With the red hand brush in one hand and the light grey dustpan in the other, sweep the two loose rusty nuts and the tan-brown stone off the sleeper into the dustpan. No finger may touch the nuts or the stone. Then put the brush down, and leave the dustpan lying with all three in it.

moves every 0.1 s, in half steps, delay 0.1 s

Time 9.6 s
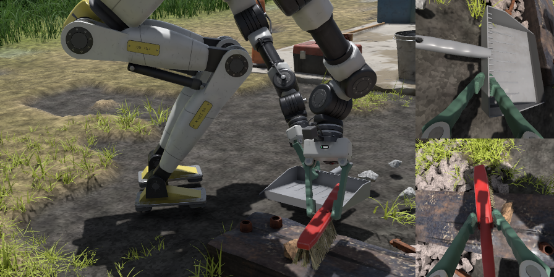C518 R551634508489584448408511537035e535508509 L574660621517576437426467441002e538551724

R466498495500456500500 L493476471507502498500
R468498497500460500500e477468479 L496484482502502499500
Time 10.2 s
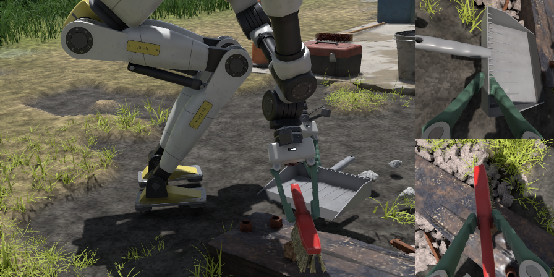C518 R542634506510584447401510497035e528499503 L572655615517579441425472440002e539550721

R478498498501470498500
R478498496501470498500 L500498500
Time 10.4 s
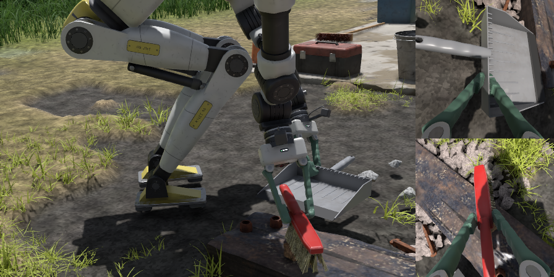C518 R539634506516584449402510485035e527498503 L572655615517579441425472440002e539550721

R476498496500470500500
R474500497500466500500
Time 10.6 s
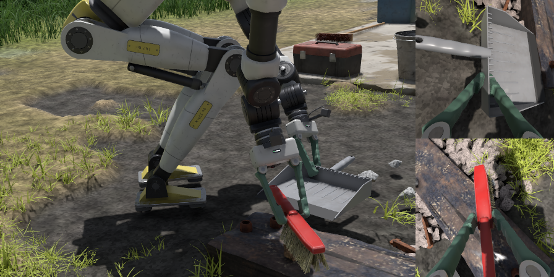C518 R536634506523585452405510471035e526497502 L572655615517579441425472440002e539550721

R472498497499460498500e473518501
R468498495499456498500e463520500
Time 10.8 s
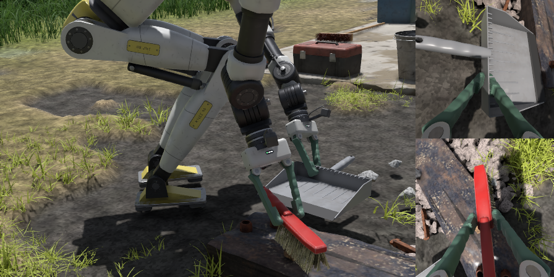C518 R533634505529585456409510459035e523499502 L572655615517579441425472440002e539550721

R464498496499454498500e463518500
R465498499501452498500e458516501
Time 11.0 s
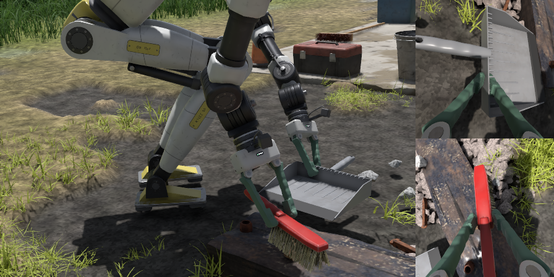C518 R530634505535585460415510448035e521500502 L572655615517579441425472440002e539551721

R463498498501452498500e456512501
R461498498501452498500e462512502
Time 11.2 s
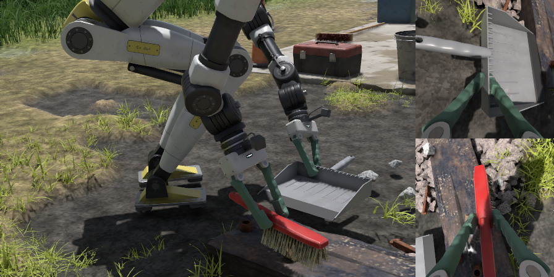C518 R526634505542585467426510433035e517501502 L572655615517579441425472440002e539551721

R461498498498452499500e470514504
R466498497498456499500e472508503
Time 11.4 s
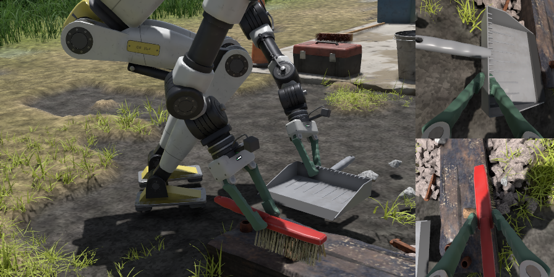C518 R521633504549585478444511418035e511503502 L572655615517579441425472440002e539551721

R469498498500462500500e477506502
R475500500500472500500
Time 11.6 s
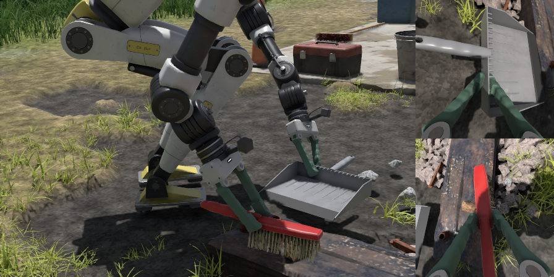C518 R518633504551584484455510411035e510503503 L572655615517579441425472440002e539550721

R484500500500482500500
R492498500500490500500
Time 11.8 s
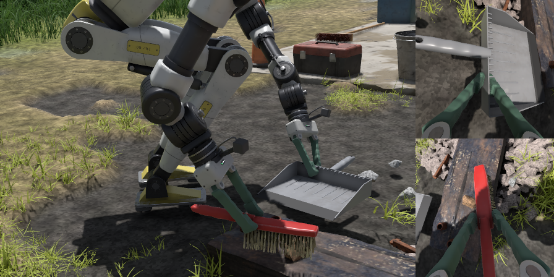C518 R515633504553584491467511406035e508504503 L572655615517579441425472440002e539551721

hold
hold
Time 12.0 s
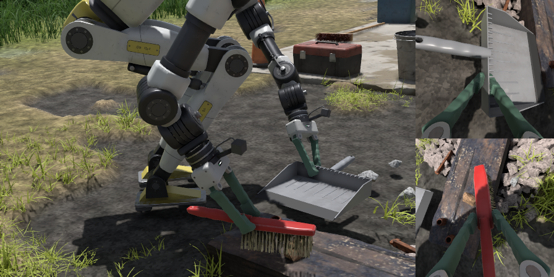C518 R514633504553585493470511405035e508504503 L572655615517579441425472440002e539551721

hold
L499502498
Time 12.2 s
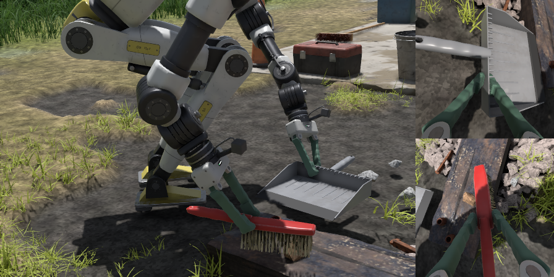C518 R514633504553585493470511405035e508504503 L572655615517579441425472440002e539551721

L495508495498500501500
L491516489495498503500
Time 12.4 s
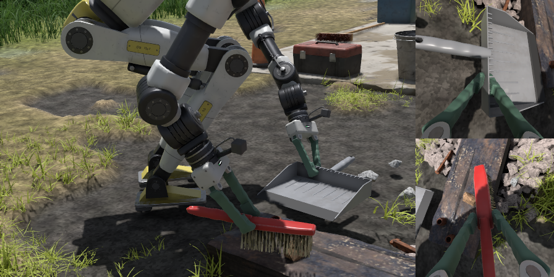C518 R514633504553585493470511405035e508504503 L572656615517579441425471440002e538550720

R498500499 L485520486493498502500
R499508498 L484520483493498502500
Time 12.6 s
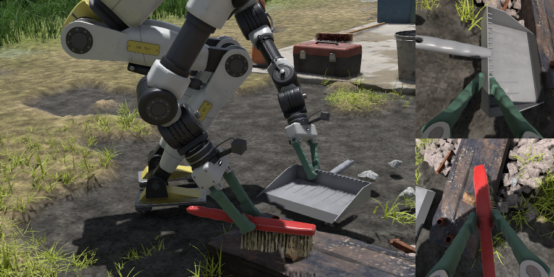C518 R514633504553585493470511405035e508504503 L571658614517578440426470440002e537551718

R501518498 L484518483
R501530498 L486510484498500501500
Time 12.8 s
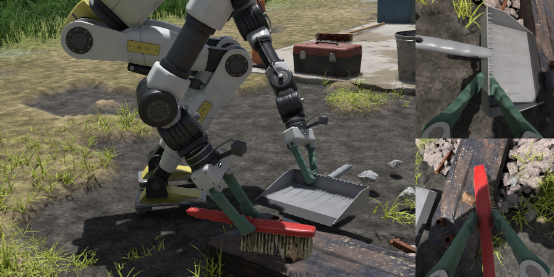C518 R514635504553585493470511405035e507506504 L569661611517577438426468440002e535550713

R499542498 L485504486498500501500
R499546502 L489502489
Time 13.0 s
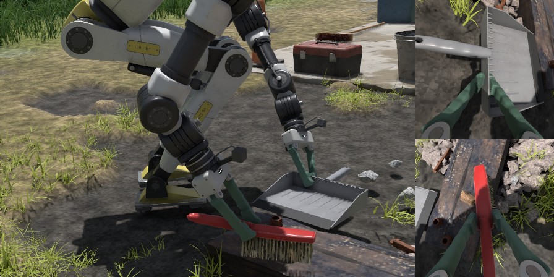C518 R514639503553585493470511405035e507508505 L568662610516577438427468440002e534550711

R504540509 L489500489
R506526522 L487496486
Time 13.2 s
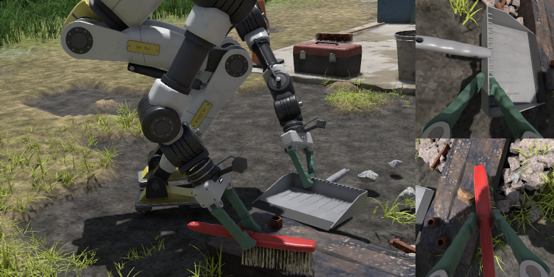C518 R514644504553584493470511405035e506512507 L568662610517577439427468440002e533550710

R512514539498500499500
R518504555 L485494486
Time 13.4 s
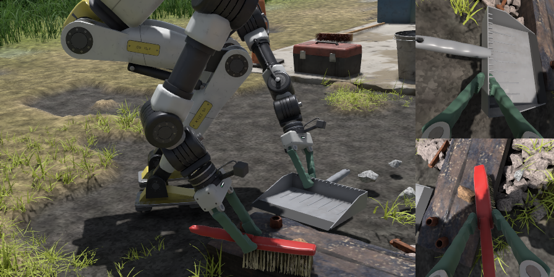C518 R515646507553585493470511405035e506515508 L568662610517577439427468439002e533550710

R521500562
R521498566e517508505
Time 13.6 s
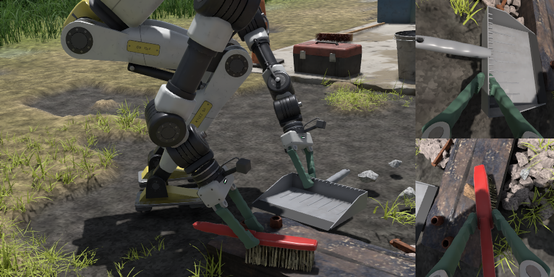C518 R518647515553584492469510405035e507516509 L568662610517577439427469439002e533550709

R522498570e518514509
R522498570
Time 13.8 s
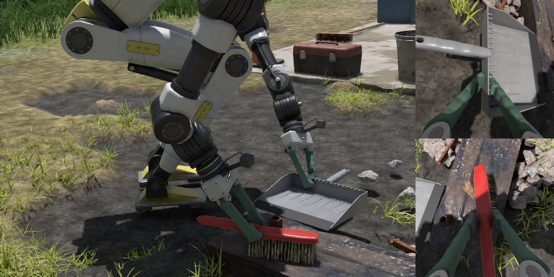C518 R520647522553584492470510405035e509517510 L568662610517577439427469439002e533550710

R523500568
R521500568
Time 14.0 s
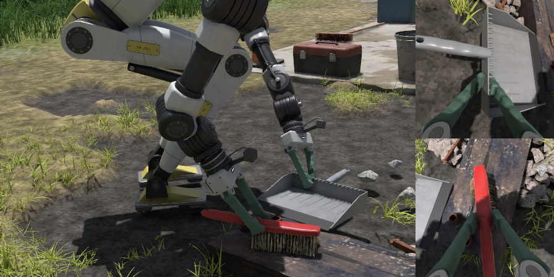C518 R522647528553584492470510405035e510518510 L568662610517577439427469439002e533550709

R520500570
R522500570
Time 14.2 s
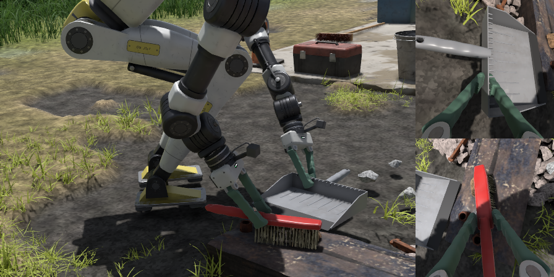C518 R524647536553584492470510405035e511520512 L568662610517577439427469439002e533550709

R522498570
R523498568e514524518
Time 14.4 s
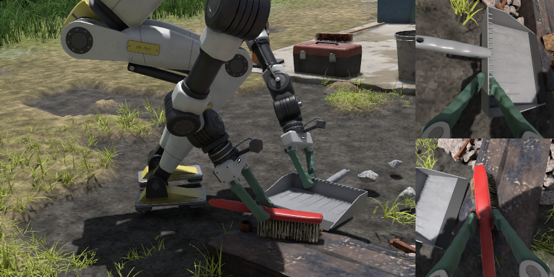C518 R527647543553584492470510405035e511522513 L568662610517577439427469439002e533550709

R523500568e515528523
R523500568e510528523
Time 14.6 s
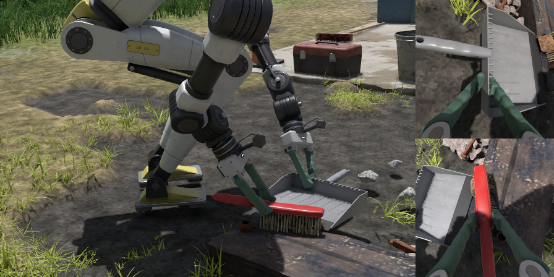C518 R530647553553584492470510405035e513526517 L568662610517577439427469439002e533550710

R520500570e507528527
R520500570e509530529
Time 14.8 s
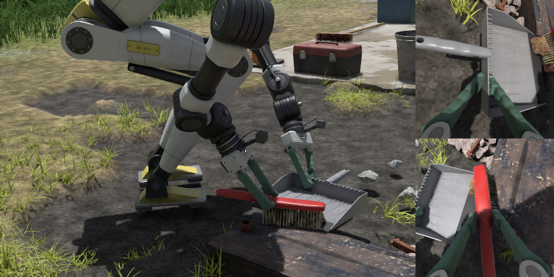C518 R532647560553584492470510405035e514529520 L567662610517578439427468439002e533550709

R520500570
R520502570
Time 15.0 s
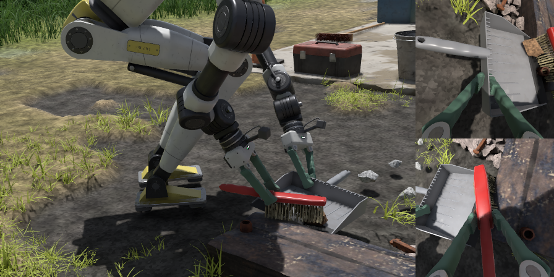C518 R534647566553584492470510405035e515531521 L568662610517578440427469439002e533550709

R521502566
R518500557
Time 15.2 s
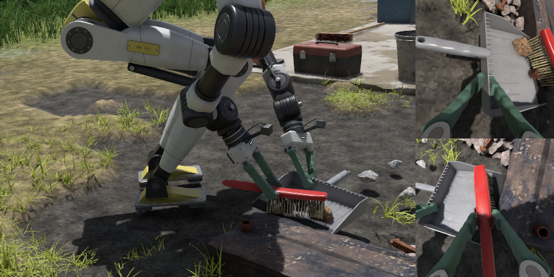C518 R537647575553584492470510405035e515536527 L568662610517578439427469439002e533550710

R515494543
R506478522
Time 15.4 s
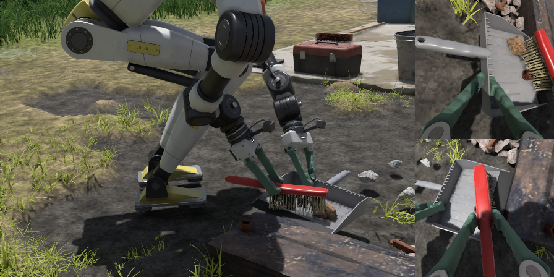C518 R538647579553584492470510405035e515538528 L568662610517578439427469439002e533550710

R498462501e479488484
R483454472501504498500e455474467
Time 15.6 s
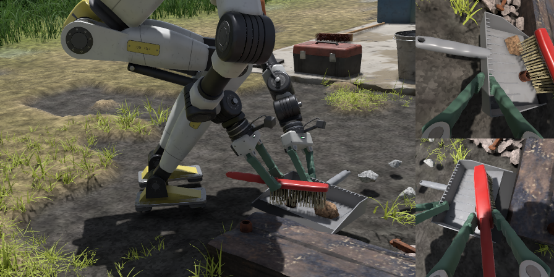C518 R539643581553585492470510405035e514537528 L568662610517577439427469439002e533550710

R467454454501510498500e440466461
R452464439501516498500e429464464
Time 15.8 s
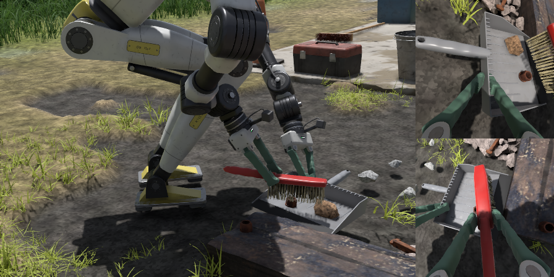C518 R535638576552585491466510406035e508533523 L568662610517577439427469439002e533550709

R441478428501520498500e422462468
R432488422501522498500e418460474
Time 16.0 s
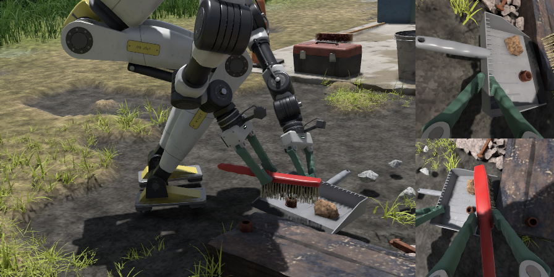C518 R531636570552585488461511408035e504531521 L568662610517577439427469439002e533550709

R429492419499524498500e420460480
R427492418498526499500e426460484
